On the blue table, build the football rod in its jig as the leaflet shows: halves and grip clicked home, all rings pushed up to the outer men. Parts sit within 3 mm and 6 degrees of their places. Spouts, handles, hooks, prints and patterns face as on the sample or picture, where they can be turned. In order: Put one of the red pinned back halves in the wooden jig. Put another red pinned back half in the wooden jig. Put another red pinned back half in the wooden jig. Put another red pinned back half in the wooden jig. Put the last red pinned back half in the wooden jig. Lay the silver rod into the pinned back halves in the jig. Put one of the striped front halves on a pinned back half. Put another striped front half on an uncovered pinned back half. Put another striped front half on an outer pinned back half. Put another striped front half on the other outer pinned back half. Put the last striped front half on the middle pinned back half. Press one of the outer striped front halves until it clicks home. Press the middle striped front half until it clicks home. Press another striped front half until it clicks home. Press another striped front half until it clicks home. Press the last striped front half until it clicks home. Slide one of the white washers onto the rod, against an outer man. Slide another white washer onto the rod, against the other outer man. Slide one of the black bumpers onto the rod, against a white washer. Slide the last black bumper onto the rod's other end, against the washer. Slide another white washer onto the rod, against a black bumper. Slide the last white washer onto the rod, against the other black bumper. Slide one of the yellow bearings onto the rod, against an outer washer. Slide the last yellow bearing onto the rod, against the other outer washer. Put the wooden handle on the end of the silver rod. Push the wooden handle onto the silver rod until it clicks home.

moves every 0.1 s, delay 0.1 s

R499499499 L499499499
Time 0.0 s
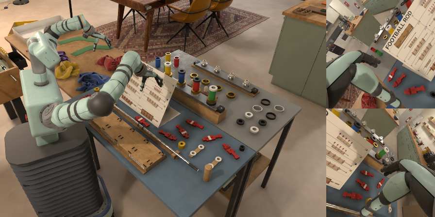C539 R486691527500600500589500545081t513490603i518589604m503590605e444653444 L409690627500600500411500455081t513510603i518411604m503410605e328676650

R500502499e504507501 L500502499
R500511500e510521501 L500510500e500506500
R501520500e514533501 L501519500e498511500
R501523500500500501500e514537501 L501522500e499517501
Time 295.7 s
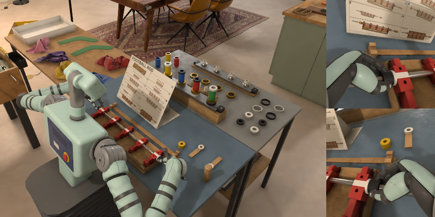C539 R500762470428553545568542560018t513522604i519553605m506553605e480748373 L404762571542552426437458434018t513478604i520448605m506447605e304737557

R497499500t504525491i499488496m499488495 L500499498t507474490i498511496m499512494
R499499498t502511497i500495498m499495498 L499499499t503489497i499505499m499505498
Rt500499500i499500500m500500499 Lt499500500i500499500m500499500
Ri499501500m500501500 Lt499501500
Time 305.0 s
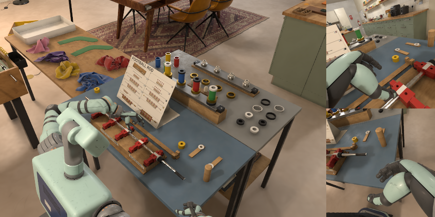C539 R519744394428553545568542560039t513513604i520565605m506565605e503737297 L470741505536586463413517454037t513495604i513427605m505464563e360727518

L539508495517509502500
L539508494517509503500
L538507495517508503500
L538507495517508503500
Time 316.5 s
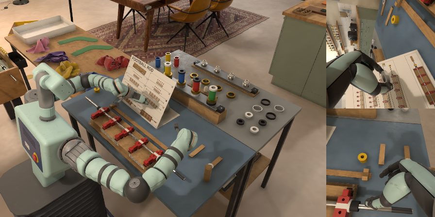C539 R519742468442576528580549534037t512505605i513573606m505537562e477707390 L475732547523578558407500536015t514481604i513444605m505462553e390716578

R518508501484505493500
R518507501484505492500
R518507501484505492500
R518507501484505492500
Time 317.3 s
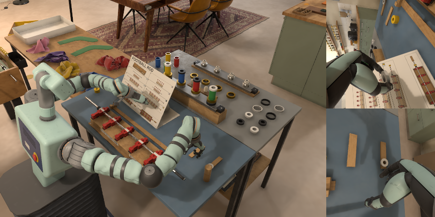C539 R537751468461592494592539498037t512505605i513574606m505537562e488713410 L475732547523578558407500536015t514481604i513444605m505462553e390716578

R517509501483505493500
R517509501483505493500
R518509501484505492500
R518510502484505492500
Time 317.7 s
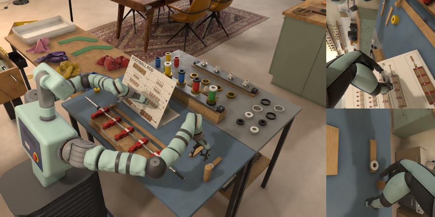C539 R546755468469591474595527483037t512505605i513574606m505537562e492716422 L475732547523578558407500536015t514481604i513444605m505462553e390716578

R518511502483505493500
R518511501484505493500
R518510501485505493500
R516510501486504493500
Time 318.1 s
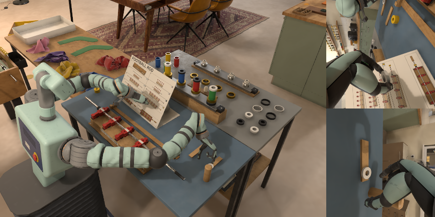C539 R555760468475585454595512470037t512505605i513574606m505537562e493719437 L475732547523578558407500536015t514481604i513444605m505462553e391716578

R511508500488503494500
R507505500492502496500
R502502499496501498500
hold
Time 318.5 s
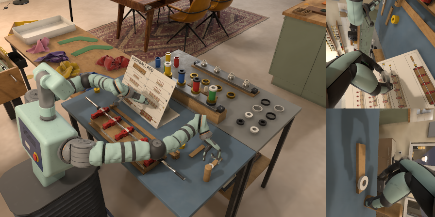C539 R561763468478579443594501465037t512505605i513574606m505537562e492722451 L475732547523578558407500536015t514481604i513444605m505462553e391716578

hold
hold
hold
hold
R495498500
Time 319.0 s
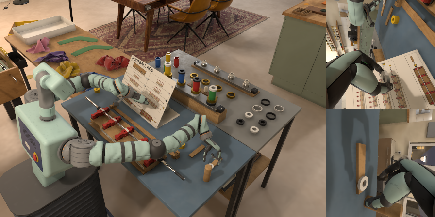C539 R561763468478579442594500465037t512505605i513574606m505537562e492722452 L475732547523578558407500536015t514481604i513444605m505462553e391716578

hold
hold
hold
R498505500t500503500i500498500
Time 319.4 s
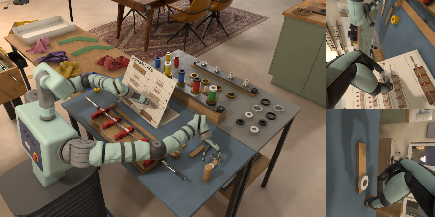C539 R560763468478579443594500465037t512505605i513574606m505537562e492722451 L475732547523578558407500536015t514481604i513444605m505462553e391716578

R499512500t500505500i500496500
R498514500i500496500
R497513500t500504500i500496500
R497508499t500504500i500495500
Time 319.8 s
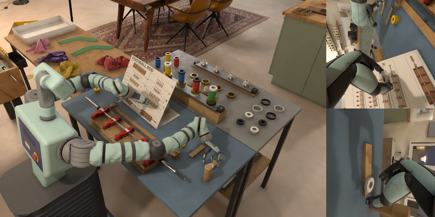C539 R561768468478579443594500465032t512509605i513570606m505537562e491724453 L475732547523578558407500536015t514481604i513444605m505462553e391716578

R497502499
R497499499t500504500i500495500
Rt500504500i500495500
Rt500504500i500495500
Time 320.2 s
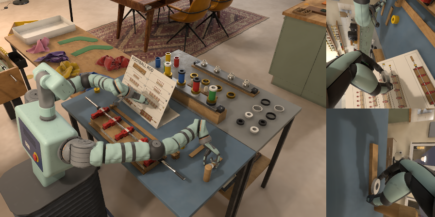C539 R561771468478579443594500465026t513512605i513565606m505537562e491725454 L475732547523578558407500536015t514481604i513444605m505462553e391716578

Rt500504500i500494500
Rt500504500i500494500
Rt500504500i500494500
Rt500505500i500494500
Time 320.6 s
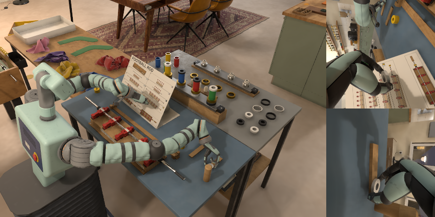C539 R561771468478579443594500465018t513517605i513559606m505537562e491725454 L475732547523578558407500536015t514481604i513444605m505462553e391716578

Rt500502499i500497499
Rt501506499i501493498m500500499
Rt501510498i502490497m500500497
R497491500t501512498i502489497 L496498501498498500500
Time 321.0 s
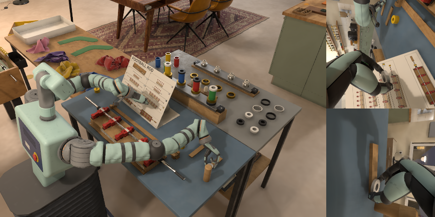C539 R561771468478579443594500465016t513518605i513556605m505537562e491725454 L475732547523578558407500536015t514481604i513444605m505462553e391716578

R497480500i501489497m500500497 L493498502494496500500
R496467499m500500497 L491498502491494500500
R494455499501499500500 L490498503489493500500
R490448500504498501500m500500497 L489498503488491500500
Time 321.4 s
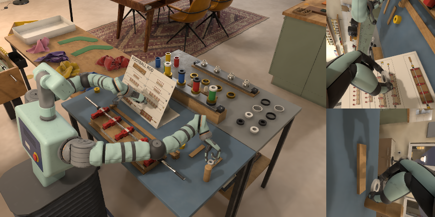C539 R561761468479579443594500465015t513519605i513556605m505537558e492722452 L472732547519584551404503529015t514481604i513444605m505462553e389716579

R485446501507497503500 L487499504486490500500
R479454501511495504500e504481477 L485499505485490500500
R474466503514494504500m500500498e502482470 L485499506485489501500
R472479503516493505500e500483467 L485498505485489501500
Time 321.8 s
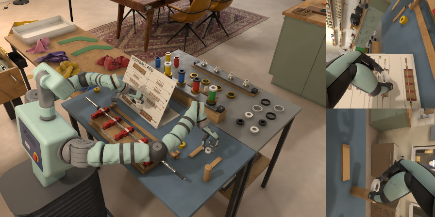C539 R554741469479585452596508472015t513519605i513556605m505537556e494714442 L467733549512593534401508514015t514481604i513444605m505462553e385717582

R472490502517493506500e498488467 L485498506484489500500
R473496500517493506500m500501498 L484499507484489500500
R475498499517492506500 L483500508485489500500
R477499497517492506500 L483500508485489501500
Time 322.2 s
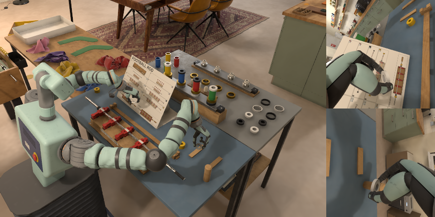C539 R543737471478593472597519487015t513519605i513556605m505537553e492708425 L460733551507599513400508494015t514481604i513444605m505462553e380718586

R479499495517493506500 L482499509484489501500
R481499493517493506500e491503471 L481500509485490500500
R483499491517492506500e489505470 L480500509485490500500
R486499489517492506500 L479500510484489501500
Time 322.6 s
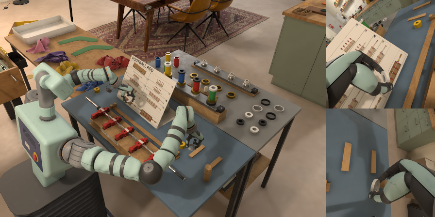C539 R534737469472596493596528505016t513519605i513556605m505538553e488708410 L453734554507599490403504477015t514481604i513444605m505462553e371719591

R488499487517493506500 L479500511484489501500
R490498484518493506500 L477500512485489500500
R491499482517492506500e480488472 L475501513485489500500
R493499480517492505500e481494475 L473501515485489501500
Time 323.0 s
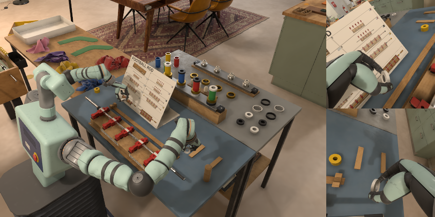C539 R530737464464592513592532524016t513519605i513556605m505538553e480705395 L444734558510594468408496461015t514481604i513444605m505462553e359722596

R496499479517492505500e485509479 L471501516484490501500
R498500476516492505500 L468501518484490500500
R500500474516493505500 L465502520485489501500e454507501
R501500472516493505500 L461501523485489501500e449504497
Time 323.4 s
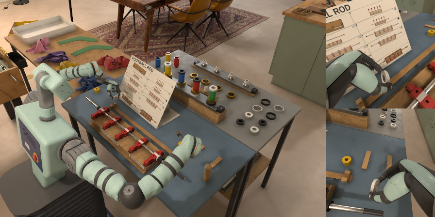C539 R529737455455584531585530543016t513519605i513556605m505538553e473709386 L431735566516584449416485448015t514481604i513444605m505462553e341725599

R501501471516492505500 L456502526485490501500e443501493
R502506472515492505500t500512497 L453502529486491500500e441497488
R502512475514493504500 L452502531488492500500e443494484
R501521479513494504500 L452502532490493501500e449492482
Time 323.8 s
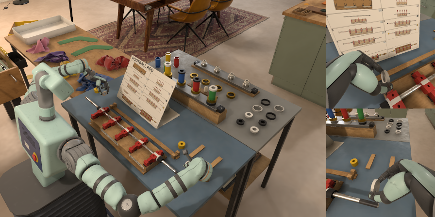C539 R530739443445571545578523559015t513519605i513556605m505538553e471722383 L412736577525571435424472441015t514481604i513444605m505462553e316725595

R500530485510495503500 L453502532491494501500e455493480
R499533491506496502500 L454503531492495501500e463497480
R497532496503497501500 L455505530494496501500e472504482
R495529500502499501500 L458511529495497501500
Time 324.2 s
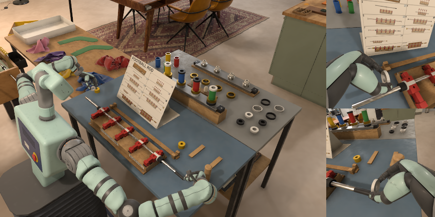C539 R530752437439562550572517567015t512519604i513556605m505538553e470733384 L393737590531563428430464438015t514481604i513444605m505462553e296722587

R496523502 L462516526495497500500
R497515501 L468522521496497500500
R498506500 L475528515497498501500
L483532509498499501500
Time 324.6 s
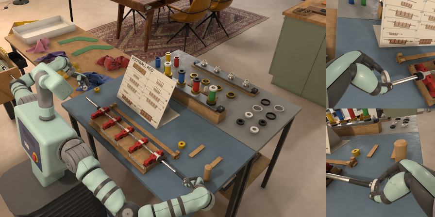C539 R529761438438560551572517567015t512519604i513556605m505538553e468740385 L378745601535557426433459438015t514481604i513444605m505462553e287728580

L491532504
L496528501499500500500
L499523499
L500516498e502514497
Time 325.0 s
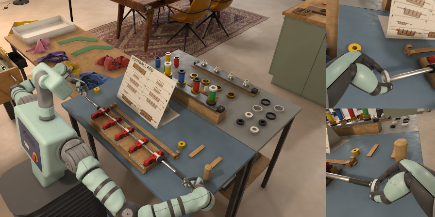C539 R529761438439561550572517567015t512519604i513556605m505538553e468740385 L375758602535555425434458438015t514481604i513444605m505462553e286736576

L499506499
L499500499
hold
hold
hold
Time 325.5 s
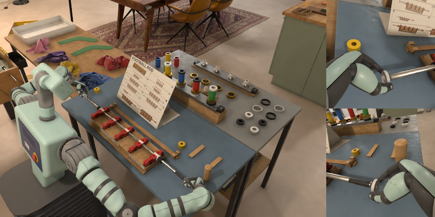C539 R529761438439561550572517567015t512519604i513556605m505538553e468740385 L375761602535556425434458438015t514481604i513444605m505462553e286739576

hold
R501498500 L500499500
hold
hold
hold
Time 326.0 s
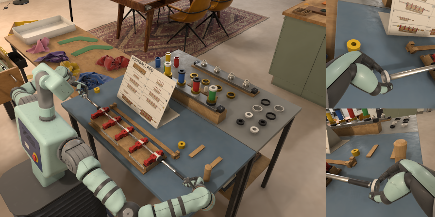C539 R529761438439561550572517567015t512519604i513556605m505538553e469740386 L375762602535556425434458438015t514481604i513444605m505462553e286739576

R498499502 L500499497501500500500
R497500504 L501499496501500501500
R496499504 L502498496
R496498503 L502498496
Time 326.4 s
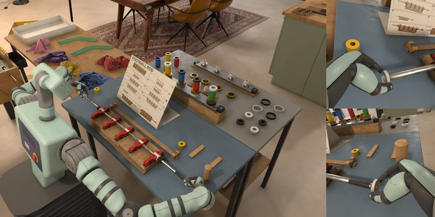C539 R529762439439561550572517567015t512519604i513556605m505538553e469740386 L375762601534557425434458438015t514481604i513444605m505462553e286739576

R496499502 L502499497
L501499498
R498498501 L500499498
R498498501 L500499498
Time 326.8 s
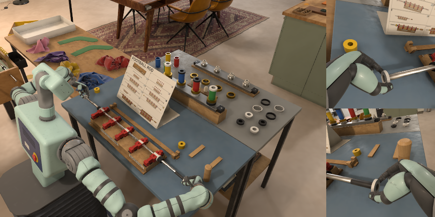C539 R528762440439561550572517567015t512519604i513556605m505538553e468741385 L377762600534557425434458438015t514481604i513444605m505462553e286739576

R497498501 L501499498
R497498501 L501498498
L500498498
R499499500
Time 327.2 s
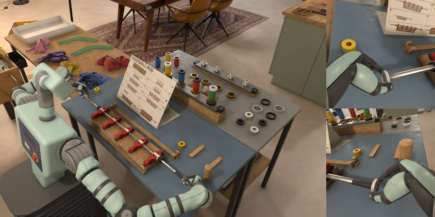C539 R527762441439561550572517567015t512519604i513556605m505538553e467741385 L377762599534557425434458438015t514481604i513444605m505462553e286739576

hold
hold
R494498504 L503499495
R490498509 L508499490
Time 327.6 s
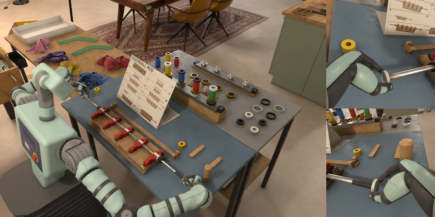C539 R527762441439561550572517567015t512519604i513556605m505538553e467741385 L378762599534557425434458438015t514481604i513444605m505462553e286739576

R486498513 L512498486
R483499517 L515499483
R479499521 L519499478e508505504
R476498524 L522498475e510506505
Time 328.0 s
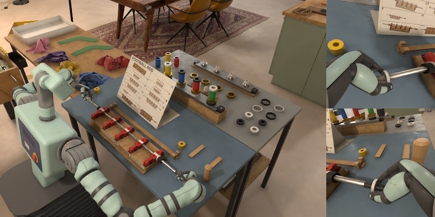C539 R520762448439561550572517567015t512519604i513556605m505538553e464743383 L384762592534557425434457438015t514481604i513444605m505462553e287739577

R474498525 L523498474
R474498525e493510499 L524499474
R476498524 L523499475
R478499523 L521498477
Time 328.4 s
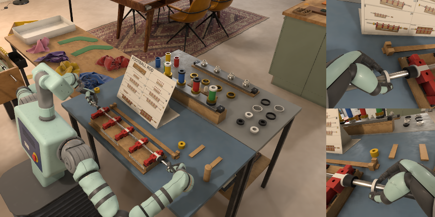C539 R509762459439561550572517567015t512519604i513556605m505538553e460746381 L395762581534557425434457438015t514481604i513444605m505462553e292741580

R482499517 L516498482
R487498511 L510498487
R491498507 L507498491
R494498505 L505499493
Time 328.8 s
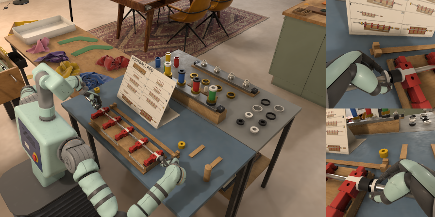C539 R503762466439561550572517567015t512519604i513556605m505538553e459748381 L401762574534557425434458438015t513481604i513444605m505462553e297742583

R496499503
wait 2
Rt501509498i501492498 Lt501491498i501508498
Rt500503500i500497500 Lt500497500i500503500
Rt500499500i500501500 Lt500501500i500499500
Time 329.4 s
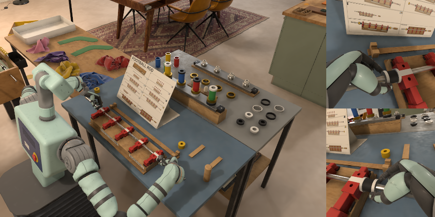C539 R502762467439561550572517567016t512519604i512556605m505538553e459748381 L402762573534557425434458438015t513481604i513443605m505462553e299742583

Rt500499500i500501500 Lt500501500i500499500
Rt500498500i500502500 Lt500502500i500498500
Rt500498500i500502500 Lt500502500i500498500
Rt500494500i500507500m500500501 Lt500506500i500494500m500500501
Rt501494500i501508500m500499505 Li500493500m500501505
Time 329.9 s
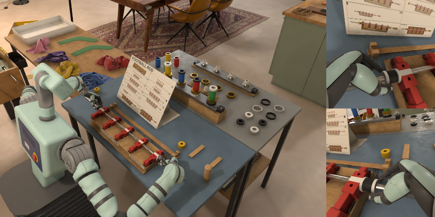C539 R502762467439561550572517567019t512517604i512559606m505538553e459748381 L402762573534557425434458438019t513483604i513441605m505462553e299742583

Rt501496500m500498506 Li500494500m500500505
Ri500503500m500499506 Lm500500505
Rm500499504 Li500498500m500500505
Rm500499504 L499499500
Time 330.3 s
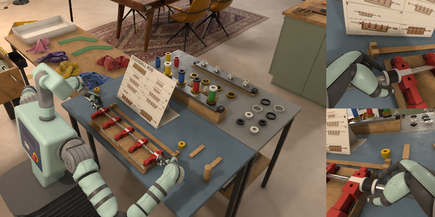C539 R502762467439561550572517567027t512512605i513566606m505536558e459748381 L402762573534557425434458438027t513488604i513434605m505463558e299742583

R499499500m500500504 Lm500501503
Rm500501504 Lm500500503
Rm500501504
Rm500502505 Lm499499503
hold
Rm499502504
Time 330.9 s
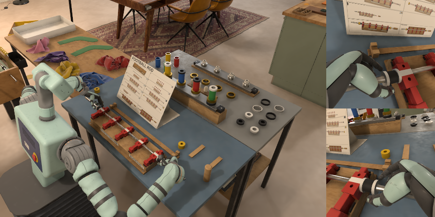C539 R502761467439561550572517567028t512511604i512567606m506536562e459748381 L402761573534557425434458438028t513489604i513433605m505463562e299742584

Lm500500502
R499499499t500498500i500503500 L499498500t500503500i500497500
R503491498t500492500i500508500 L500490504t500508500i500492500e503498502
R506479496t500491500i500509500 L500480510501500500500t500509500i500491500e504492505
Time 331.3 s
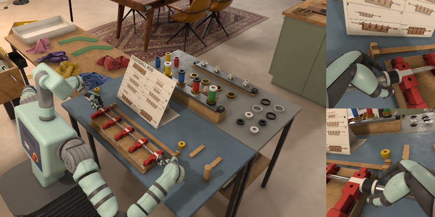C539 R502761467439561550572517567030t512511605i512568606m505538565e459748381 L402761573534557425434457438030t513490604i513431605m505463564e299742584

R507467496m500500499 L499471514502501500500m500500499
R505459499499499498500m500499497 L498467516505503500500
R500458510496498494500e518472504 L497474517510506501500
R494462521494497489500 L496483518514508502500m500500499
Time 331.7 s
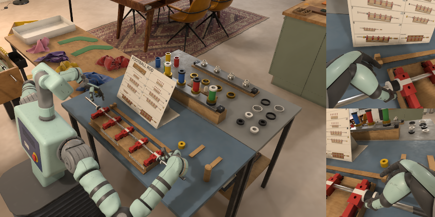C539 R505744468440565547572516568042t512502605i512576606m505537563e465736381 L402748581530564429432462438042t513498604i513424605m505463563e301733588

R492473526492496486500 L495489519515509502500
R491484527491495485500 L494493518516510502500
R491492527491495484500 L494495517516510502500
R491496527492495484500 L495495516516509502500
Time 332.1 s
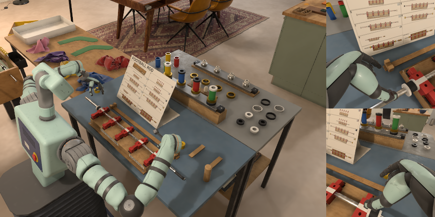C539 R502737478452580535570511571042t512502604i512576606m505537563e472726384 L400746589519578441425473440042t513498604i513424605m505463562e303729590

R492497526493494484500e516480519 L495496515516509502500
R494497524493493484500e516485521 L495497515516509503500
R496498522494492485500 L495498515517509503500
R498498520495491485500 L495498514517509502500e504504501
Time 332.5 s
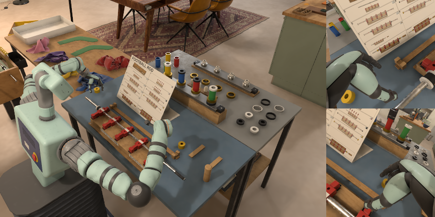C539 R500737489470593521564503576042t512502604i512576606m505537563e479716392 L398746596509591459417484446042t513498604i513424605m505463562e305727591

R498498518496490485500 L495498514516509502500
R500498515496489485500 L494499514516509502500
R501498513497488485500 L494499514516510502500
R502498512498488486500 L495500513516510503500
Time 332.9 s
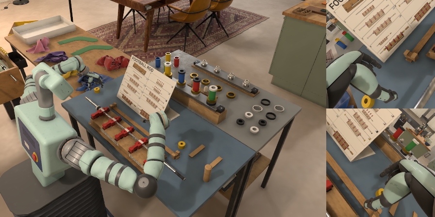C539 R501737497490599511551496586042t512502604i512576606m505537563e484717401 L396746604502598483411494456042t513498604i513424605m505463562e305728591

R504499511498488487500 L495500513516509503500
R505499509498487487500 L495500513515508502500
R506499506499486487500 L495501513515508502500
R506499505500486487500 L495501513515509502500e501513498
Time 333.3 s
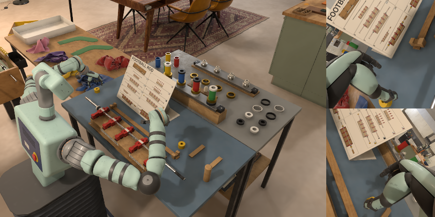C539 R504737501508599507532490594042t512502604i512576606m505537563e487721407 L394746611498600506405500468042t513498604i513424605m505463562e305729591

R507499504500486488500 L495502512515509502500
R507499503499485489500 L495503512514508502500
R508499502500485489500 L495503513514508502500
R509499501500485489500e499516505 L495504513514508502500
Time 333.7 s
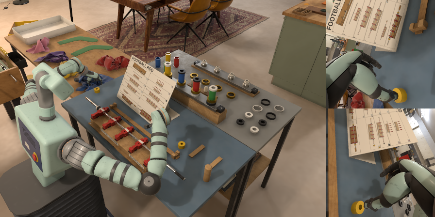C539 R508737503524596510508488599042t512502604i512576606m505537563e487725409 L392748618497596528402503481042t513498604i513424605m505463562e305734589

R510499500500484490500 L495505512513507502500
R510499499500484490500 L494507512512507502500
R510499498501484490500 L495509512512507502500
R511499498501484491500 L495511512512506502500
